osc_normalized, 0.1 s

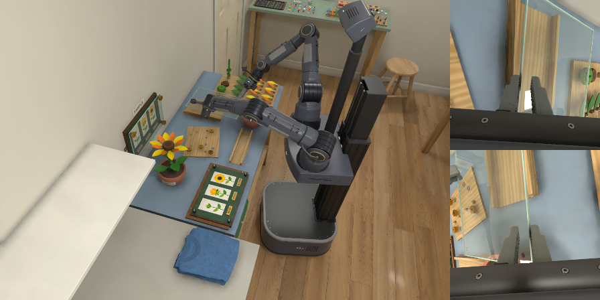R 433 -363 97, 56 38 -74, -25 -77 -59, 16. L 633 -222 96, 19 -64 -75, -24 -77 59, 16. Base. Camera 468 1286 1335, 2 -69 -72, -100 -5 2

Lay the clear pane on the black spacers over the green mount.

[0.000, 0.000, 0.000, 0.000, 0.000, 0.000, 0.82, 0.000, 0.000, 0.000, 0.000, 0.000, 0.000, 0.83, 0.000, 0.000, 0.000]
